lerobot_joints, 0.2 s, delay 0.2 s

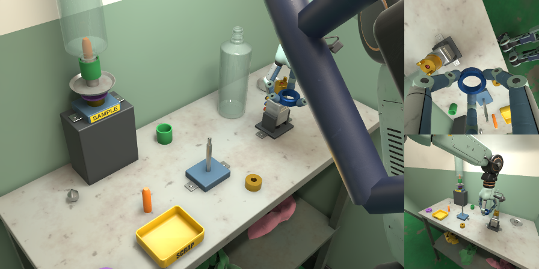R joints 44 15 89 9 68 -159, 357 -334 164, 1 0 -100, -37 93 0, 43, tips 0 -29 145, 26 15 146, -25 15 146. Torso joints 183. Base. Camera 31 428 705, 46 -62 -64, -79 -61 3
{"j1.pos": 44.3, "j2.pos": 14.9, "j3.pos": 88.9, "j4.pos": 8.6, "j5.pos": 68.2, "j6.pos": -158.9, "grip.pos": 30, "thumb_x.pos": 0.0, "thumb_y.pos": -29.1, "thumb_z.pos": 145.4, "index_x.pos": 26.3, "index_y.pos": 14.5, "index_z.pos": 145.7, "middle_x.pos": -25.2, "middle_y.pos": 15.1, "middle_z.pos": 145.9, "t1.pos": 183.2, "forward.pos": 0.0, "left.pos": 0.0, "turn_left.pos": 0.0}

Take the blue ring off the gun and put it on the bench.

{"j1.pos": 41.7, "j2.pos": 12.8, "j3.pos": 107.3, "j4.pos": 9.3, "j5.pos": 52.2, "j6.pos": -153.0, "grip.pos": 20, "thumb_x.pos": 0.0, "thumb_y.pos": -10.0, "thumb_z.pos": 137.5, "index_x.pos": -2.7, "index_y.pos": 1.5, "index_z.pos": 130.7, "middle_x.pos": 3.1, "middle_y.pos": 1.0, "middle_z.pos": 131.0, "t1.pos": 183.1, "forward.pos": -0.1, "left.pos": -0.2, "turn_left.pos": 0.0}
